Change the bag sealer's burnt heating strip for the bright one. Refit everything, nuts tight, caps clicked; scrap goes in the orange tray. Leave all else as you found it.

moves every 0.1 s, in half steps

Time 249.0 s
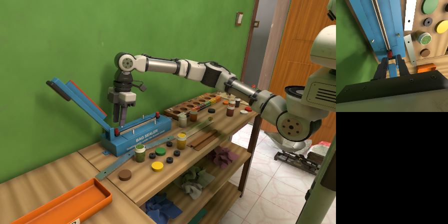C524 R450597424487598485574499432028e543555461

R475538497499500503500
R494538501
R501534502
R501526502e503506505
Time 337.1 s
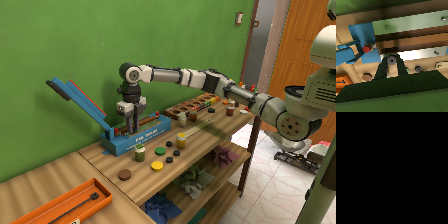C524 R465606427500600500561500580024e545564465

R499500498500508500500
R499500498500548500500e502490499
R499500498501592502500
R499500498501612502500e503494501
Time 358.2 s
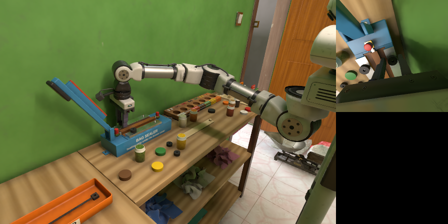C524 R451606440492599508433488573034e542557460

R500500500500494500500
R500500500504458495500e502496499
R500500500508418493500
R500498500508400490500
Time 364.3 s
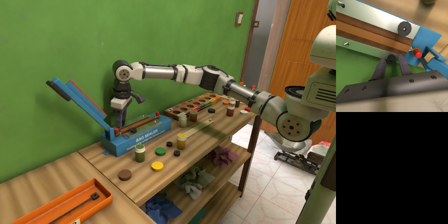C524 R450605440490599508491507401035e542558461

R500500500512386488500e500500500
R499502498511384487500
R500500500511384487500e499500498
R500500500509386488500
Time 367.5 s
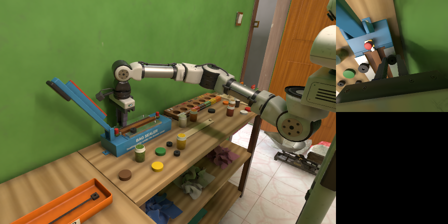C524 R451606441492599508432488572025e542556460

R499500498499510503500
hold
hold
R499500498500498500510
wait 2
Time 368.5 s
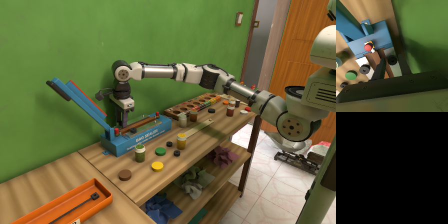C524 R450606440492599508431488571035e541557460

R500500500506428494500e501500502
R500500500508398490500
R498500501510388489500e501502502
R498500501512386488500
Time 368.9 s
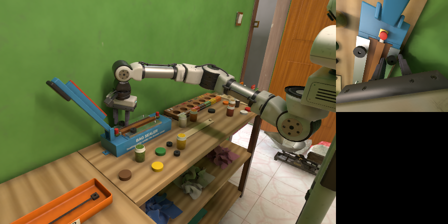C524 R450606440491599509401490504035e542557460

R500500500511384487500e499500498
R502500499511384487500
R501500502510386489500
R500500500510386489500e501502502
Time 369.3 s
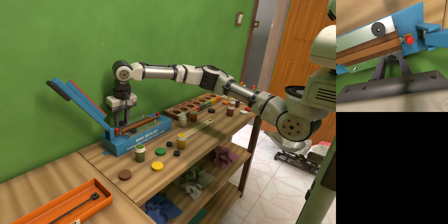C524 R451606440490599508433500426035e542558461

R500500500510386489500
R500500500512386488500e497502499
R499500503511386487500
R500500500511384487500e499500498
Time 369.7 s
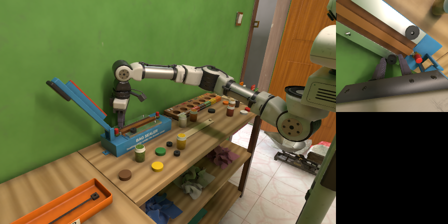C524 R450605441491599508513509401035e541559461

R499502498510384489500
R500500500510386489500e501502502
R500500500511386487500
R500500500512386488500e496500498
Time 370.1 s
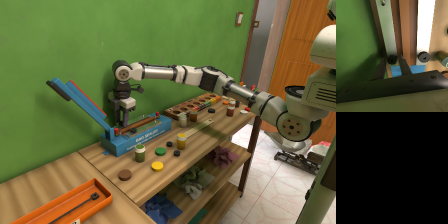C524 R450606440491599508584512447035e541559461

R500500500510386489500
R500498500507410491486
R500500500504456495500e499496498
hold
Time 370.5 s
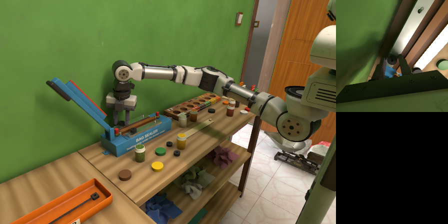C524 R450606440491599508599509496031e541560461

hold
hold
hold
R500500500498526504500
R500500500493572509500
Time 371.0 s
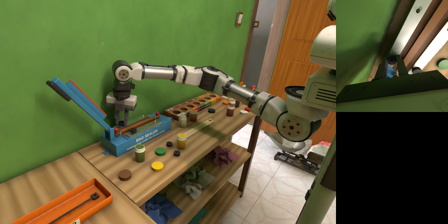C524 R451606440491599508599509494024e541559461

R499500498491604512500e501498502
R499500498489614513500
R500500500489614513500e501496502
R500500500489614513500
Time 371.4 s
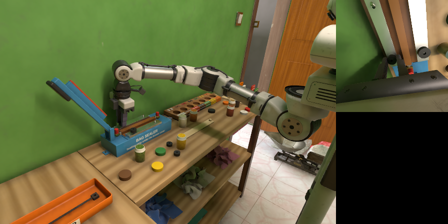C524 R450606440491599508558512420025e541559461

R500500500489616513500e501498502
R500500500491616512500e499494498
R500500500490614511500
R500500500488614512500e500496500
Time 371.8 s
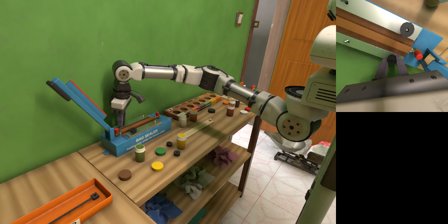C524 R450606441491599509475506403024e541559461

R499500498489614513500
R499502498491614512500e502494499
R499502498488616512500
R499502498488616512500e502496499
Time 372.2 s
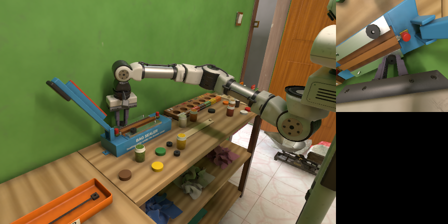C524 R451606441492599509410496456024e541558460

R499500498489614513500
R499500498490614515500e504496502
R499500498490614515500
R499500498489614513500e504498502
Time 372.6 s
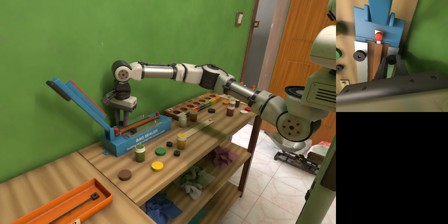C524 R451606441492599509409489540025e541557460

R499500498491590512500
R499500498495544508500
hold
hold
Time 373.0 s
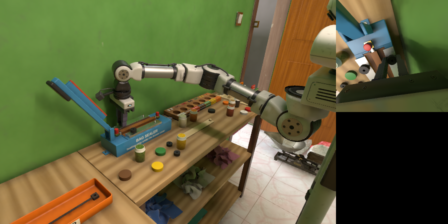C524 R451606441492599508433488574025e542557460

R499500498500498500510
hold
hold
hold
hold
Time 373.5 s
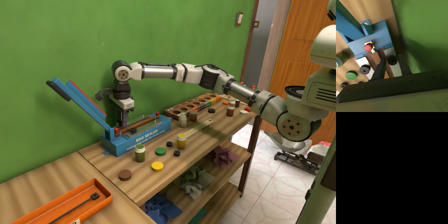C524 R450606440492599508433488573035e541557460

hold
R499500503502492499500
R501500502504452495500e503496501
R500500500508410490500
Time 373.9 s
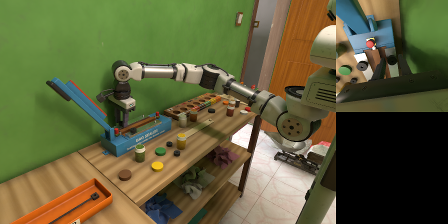C524 R451606440492599508417488554035e541557460

R500500500510390489500
R500500500510386489500e502504503
R501500502510386489500
R500498500510386489500e501500502
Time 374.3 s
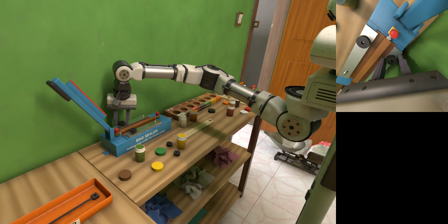C524 R451606440491599509404493472035e542558461

R500502500511386487500
R500500500512384488500e500500500
R500500500510384489500
R501498502509386488500e501504502
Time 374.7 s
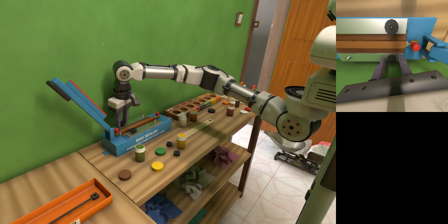C524 R451606440490599508460504408035e542558461

R498500501511386487500
R499502498512386488500e499498498
R500502500510386489500
R501500502509384488500
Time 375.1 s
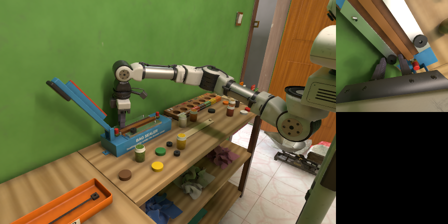C524 R450606441490599508544511411035e542559461

R500500500511384487500e499502498
R499500498512386488500
R500498500510386489500e500498500
R500502500508392490486
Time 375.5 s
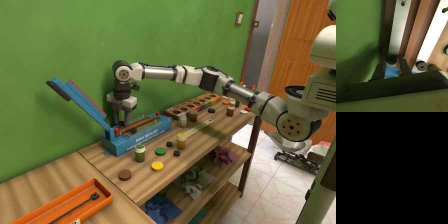C524 R450606441491599508597511476035e541559461

R500500500506432494500
hold
hold
R500500500500508500500
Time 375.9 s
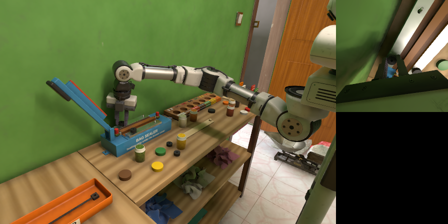C524 R451606440491599508599509495024e541560461

R500500500496548505500e499492498
R500500500492592510500
R500500500491612512500
R500500500491614512500e500496500
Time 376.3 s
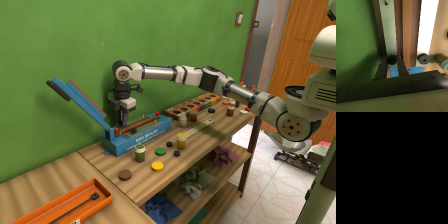C524 R451606440491599508574512434025e541560461

R500500500489614513500
R500500500489614513500e501496502
R500500500489616513500
R500500500491616512500e503496501
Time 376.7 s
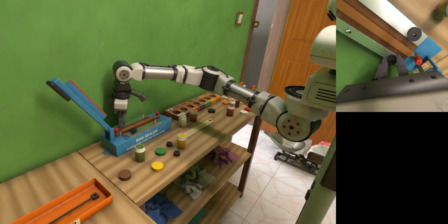C524 R450606441490599508497508400025e542559461

R500500500490614511500
R500500500488614512500e499492498
R500500500489616513500
R500500500491616512500
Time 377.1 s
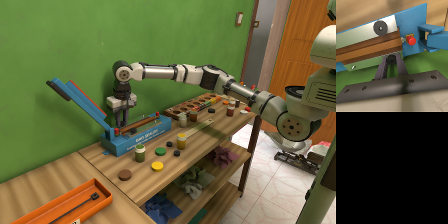C524 R451606441491599509422498438024e542558461

R500500500490614511500e498496497
R499500498488614512500
R499498498488614514500e504496502
R499500498490614515500
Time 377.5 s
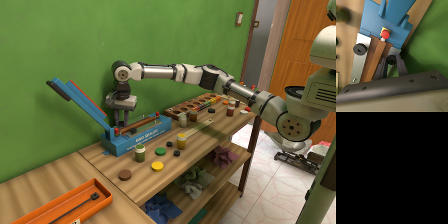C524 R451606441492599508402491519025e541557460

R500498500490616515500e505494504
R500500500491608512500
R500500500493566509500
R499498498499524505500
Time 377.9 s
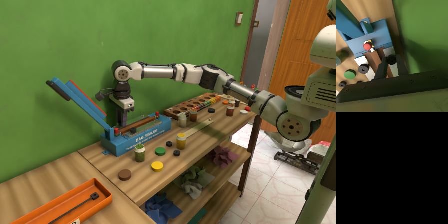C524 R451606441492599508433489573025e541557460

hold
hold
R500498500501498502510
hold
hold
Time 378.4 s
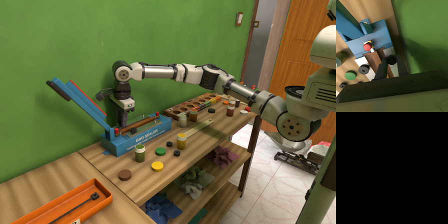C524 R451606441491599508433488573026e542557461

hold
R500500500
hold
R498502501502494499500
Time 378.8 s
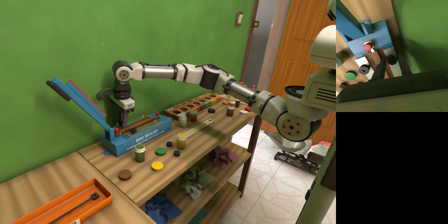C524 R451606440491599509432487573035e542557461

R500500500504454495500e499496498
R500500500508410490500
R500500500509388488500
R500500500509386488500e501504502
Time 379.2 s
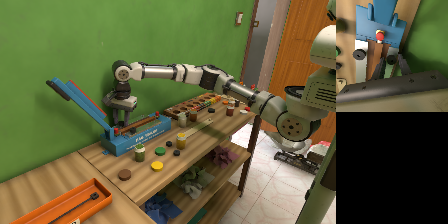C524 R451606440491599508402490515035e542558460

R500500500512386488500
R500500500512384488500e500500500
R500502500509384488500
R499500503509386488500e500500500
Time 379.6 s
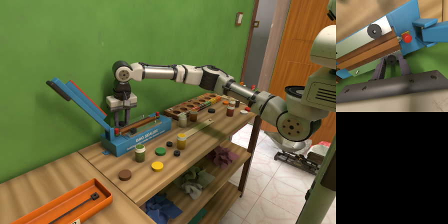C524 R451606440491599508425499434035e542558461

R500500500510386489500
R499498498510386489500
R500500500512386488500e500502500
R500502500512386488500
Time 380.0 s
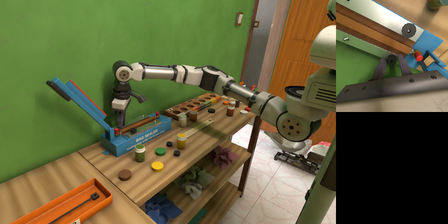C524 R450606440490599509502509400035e542559461

R500500500509384488500e500500500
R500500500509384488500
R500500500512386488500e499498498
R502500499512386488500
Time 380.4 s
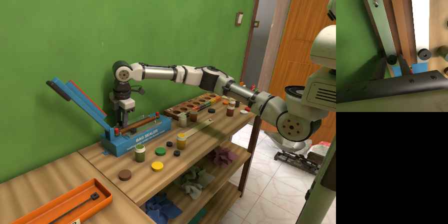C524 R450606440491599508577512438035e541559461

R500498500510384489500
R500500500508392490480e498502501
R500500500506434494500
R500500500503478498500
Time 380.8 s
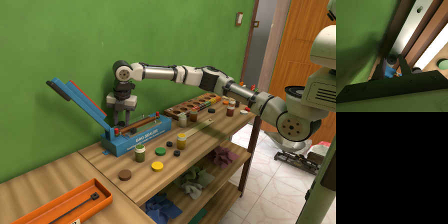C524 R451606440491599508599510496035e542560461

hold
R500500500500500500500
hold
R500500500498508501500
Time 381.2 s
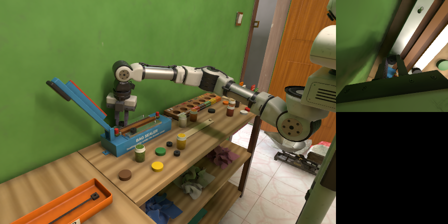C524 R451606440491599508599509495024e541560461

R500500500496546505500
R500500500492588510500e500496500
R500500500489610513500
R500500500490614515500e506496506
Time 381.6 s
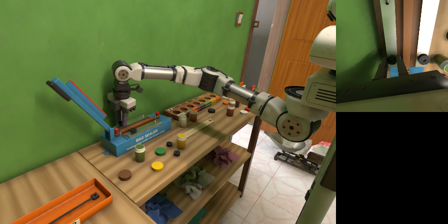C524 R450606440492599507575511435024e541560460

R500500500492612514500
R500500500491612512500e504496502
R500500500491612512500
R500500500492612514500e504496502
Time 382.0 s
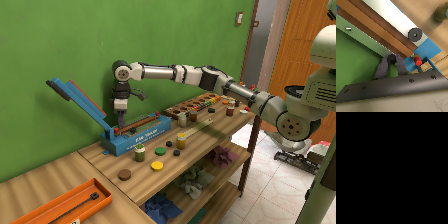C524 R450606441491599508501508400024e541559461

R500500500491612512500
R500500500491612512500e500496500
R502500499490612511500
R502500499488612512500e500494500
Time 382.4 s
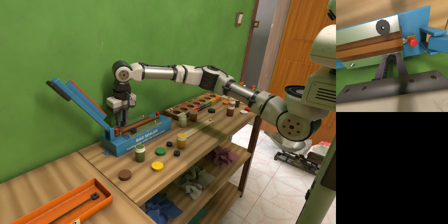C524 R451606441491599509426500433024e541558461

R501500497488614512500
R499500498489612513500e503496501
R499500498489594513500
R500498500493574511500
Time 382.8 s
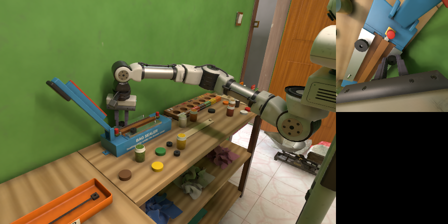C524 R451606440492599509400492499026e541558460

R498498501495544508500
R500498500498518504500
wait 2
R500498500499502503510
R500498500499502503509
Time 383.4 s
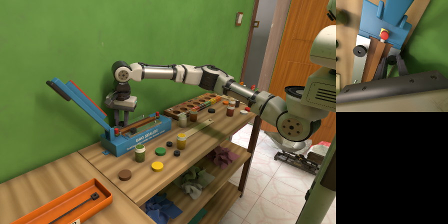C524 R451606440492599509401491512025e541558460

hold
hold
R498496501
R498482501
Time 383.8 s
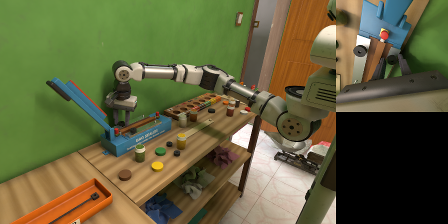C524 R451606440491599509401490513034e542558461

R506466499e503478498
R530462487501494497500e517474509
R555470474502488496500e529476522
R574482467502486496500e543480533
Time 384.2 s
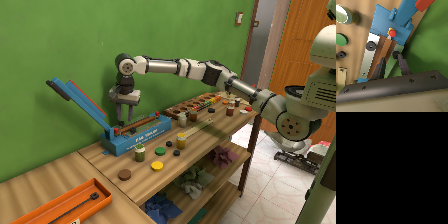C524 R457598438492599509401491508034e545553463

R589492461501486495500e547484535
R594498458503486493500e546488533
R594500458503486493500e544490530
R594502458500486493500e541492526
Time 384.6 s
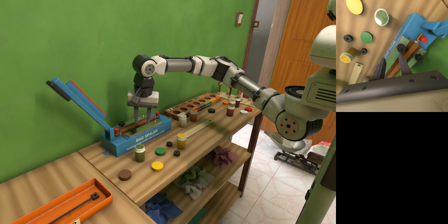C524 R476597429494599511400494497034e555550470

R594502458500486493500e539492523
R594504458501484495500e535492519
R594510458501484495500e532496518
R586528460501484495500e526504517
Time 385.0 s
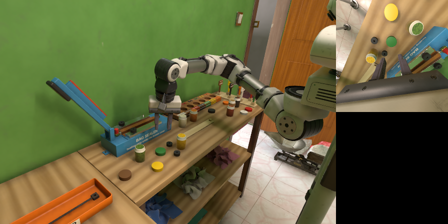C524 R497598420496599512401498486034e564548475

R573550466500482496500
R551570476500482496500
R530580487501484497500
R513568495499488498500
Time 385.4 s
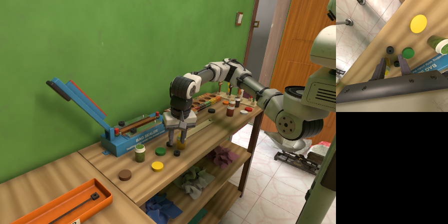C524 R508612414496599513404500473034e566554478

R505546497
R502524499500498500500
hold
hold
